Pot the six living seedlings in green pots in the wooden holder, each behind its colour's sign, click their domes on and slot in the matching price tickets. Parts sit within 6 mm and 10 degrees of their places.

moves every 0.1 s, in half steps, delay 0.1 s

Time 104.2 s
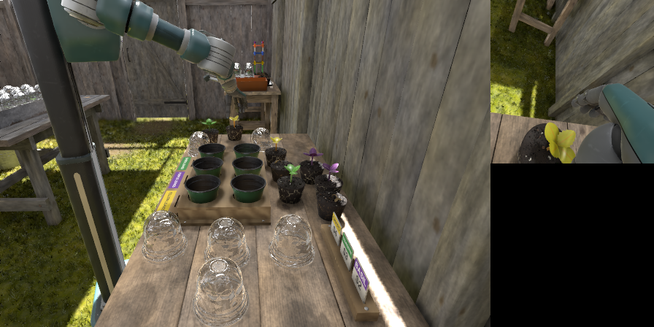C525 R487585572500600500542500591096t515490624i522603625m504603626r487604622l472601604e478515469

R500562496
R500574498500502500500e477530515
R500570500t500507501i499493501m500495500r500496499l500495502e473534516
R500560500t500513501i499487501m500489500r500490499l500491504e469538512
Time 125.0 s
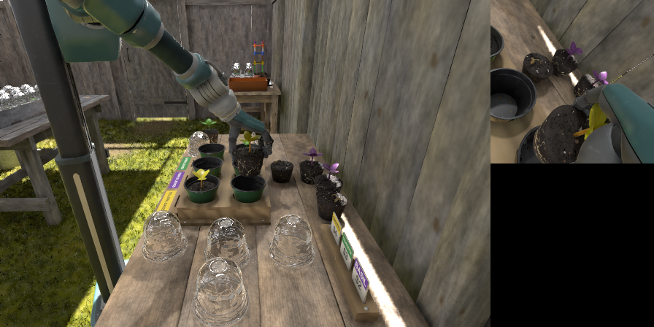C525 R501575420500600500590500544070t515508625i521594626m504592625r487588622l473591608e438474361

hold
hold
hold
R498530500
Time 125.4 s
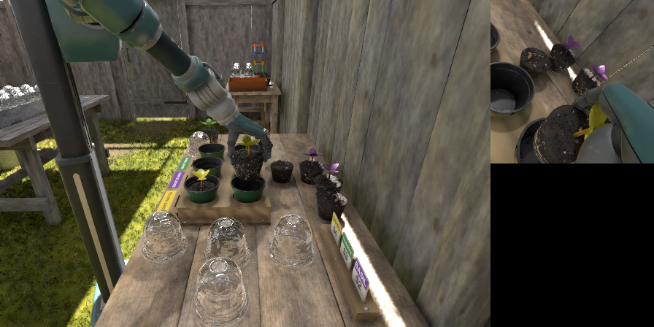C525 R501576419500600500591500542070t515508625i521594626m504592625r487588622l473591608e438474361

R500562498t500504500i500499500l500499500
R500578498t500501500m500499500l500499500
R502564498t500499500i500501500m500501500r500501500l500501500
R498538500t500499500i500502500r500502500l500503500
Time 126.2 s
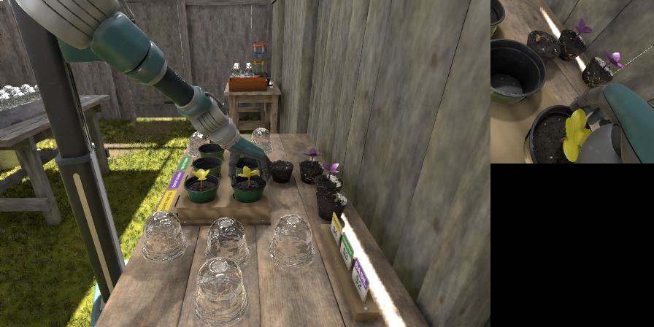C525 R501591418500600500591500542077t515505625i521597626m504595625r487592622l474590609e439488361

Rl499507497
Ri499500500l499506497
Ri500498500
Ri500497500
R498482502t500496499i500502499m500504500r500504500l499506497
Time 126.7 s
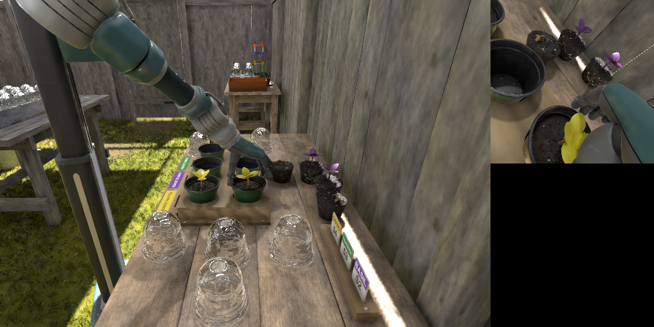C525 R501591418500600500591500542091t515494625i521600626m504600625r487600622l473596606e439488361

R498452502
R514428505500504500500i500503500
R543426514498508500500
R575442520500512498500
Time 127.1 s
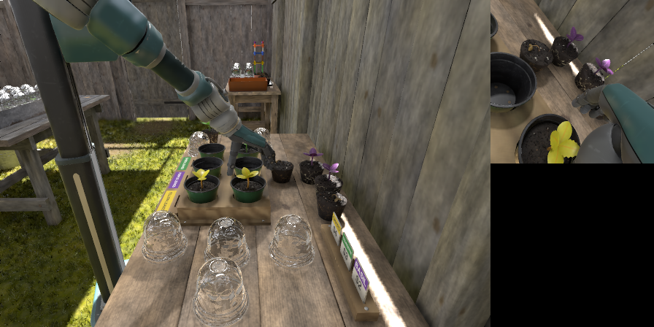C525 R503582419500600500591500541096t515490624i521604625m504603625r487603622l472600605e438481361

R593464523500514498500
R603484522500516500500
R606494526500516500500
R606500528500518498500
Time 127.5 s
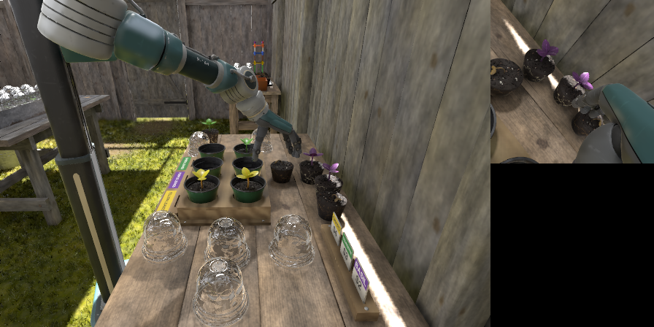C525 R522576423500600500595500531096t515490624i521603625m504603625r487603622l472600605e441492363

R604506526500518498500e553586559
R603510524500518498500
R605512522498516498500
R601514523498516498500
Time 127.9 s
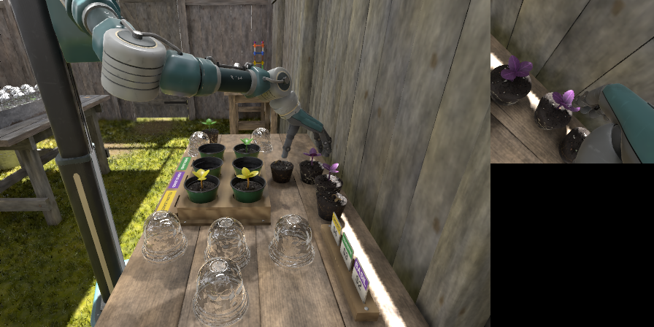C525 R544577429499600501598501520096t515490624i521603625m504603625r487603622l472600605e451511374

R597516523498516498500
R579522520500514496500
R557530513500510496500
R532528504498508498500
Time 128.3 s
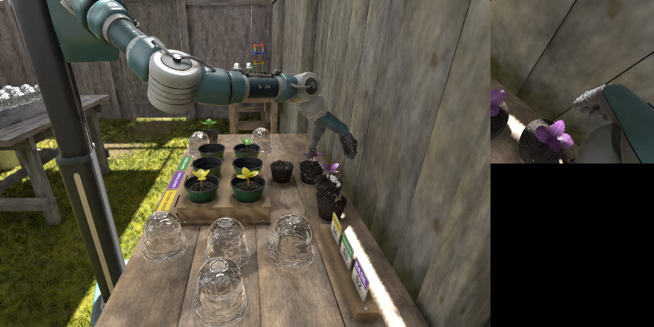C525 R562581433499600501599501510096t515490624i521603625m504603625r487603622l472600605e463520391

R512514501498504498500
hold
hold
hold
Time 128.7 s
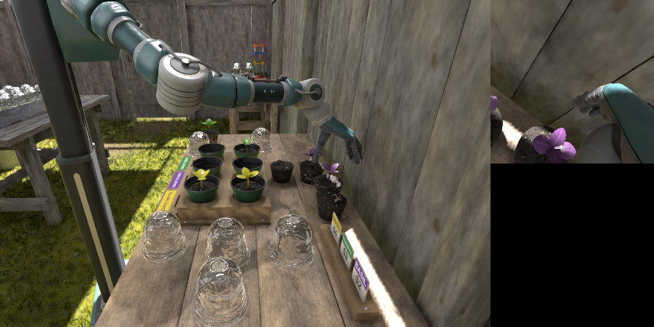C525 R565584434500600500600500508096t515490624i521603625m504603625r487603622l472600605e466522396

hold
R492524502
R486550505
R486572505
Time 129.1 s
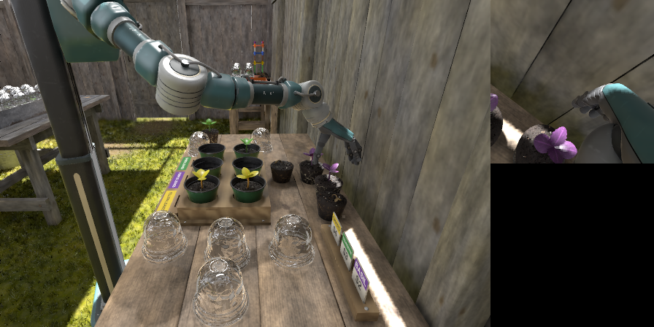C525 R564587434500600500600500508096t515490624i521603625m504603625r487603622l472600605e465523396

R494574504t500505501i500498501m500498500r500498500l500497502
R496568502t500511501i500493500m500492500r500493500l500492504
R496554502t500514500i500489500m500488500r500489500l500490504
R496528500t500511500i500490500m500488500r500489500
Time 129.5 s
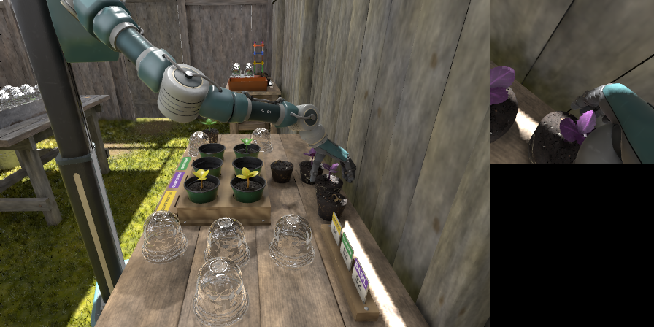C525 R563601434500600500600500508084t515499625i521597626m504598625r487598622l472595607e465528402

R496510500t500498500i500496500m500495500r500491500
Ri500501500m501500500r500496500
Rt500508500i500499500m500499500r500497500l500499500
Rt500514500i500497500r500499500
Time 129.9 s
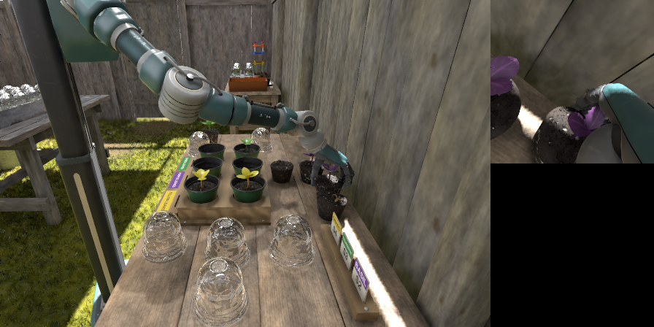C525 R563604434500600500600500508076t515500625i521591626m504591625r487588622l472590609e465529403

hold
Rt500507500m500497500
hold
hold
R488468505
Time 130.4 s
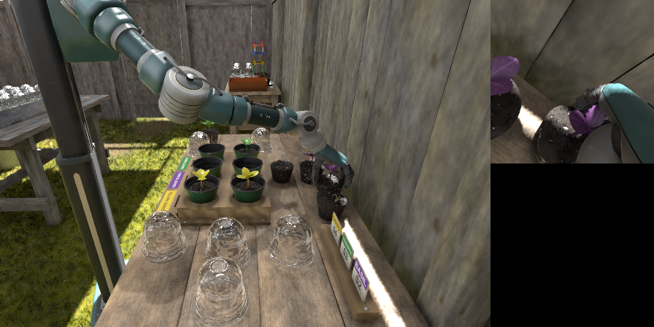C525 R563604434500600500600500508070t515507625i521591625m504591626r487587622l472589609e465529403

R476440507500496500500e490478457
R451424513500492500500e476470433
R425432518500488500500
R407438527500486500500
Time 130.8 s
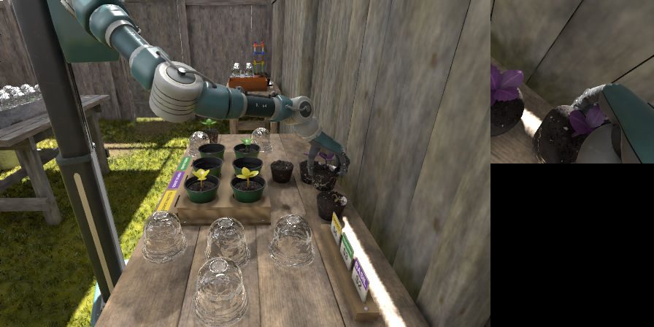C525 R559595435500600500599500511070t515507625i521591625m504591626r487587622l472589609e462526395

R403444527500484502500
R401450529500484502500
R401454529500484502500
R399456530500484502500
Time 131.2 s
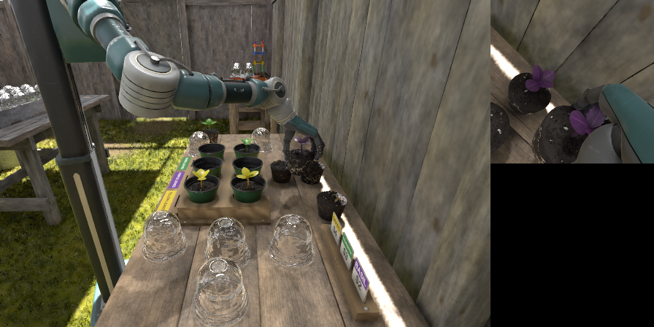C525 R539583441501600500598499522070t515507625i521591625m504591626r487587622l472589609e454520382

R399458528500484502500
R397462528500484502500
R397466530500482500500
R399476530500484500500
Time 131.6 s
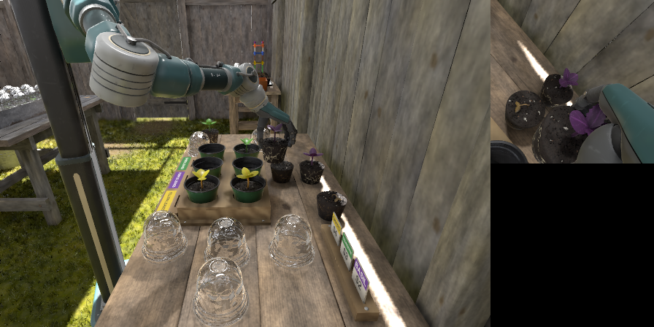C525 R519575446500600500595500532070t515507625i521591625m504591626r487587622l472589609e448512373

R407486525500484502500
R429508520500488502500
R455524512500492502500
R476524509
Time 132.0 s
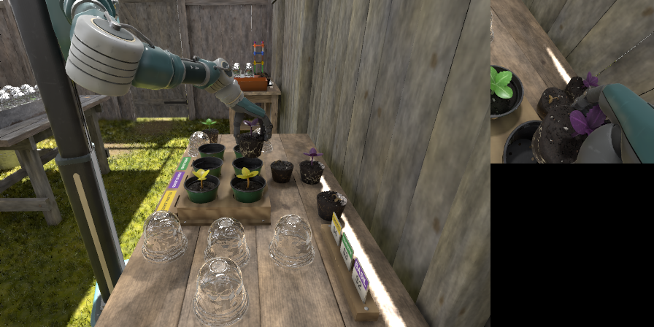C525 R503574450501600499591500541070t515507625i521591625m504591626r487587622l472589609e443507368

hold
hold
R498498500
hold
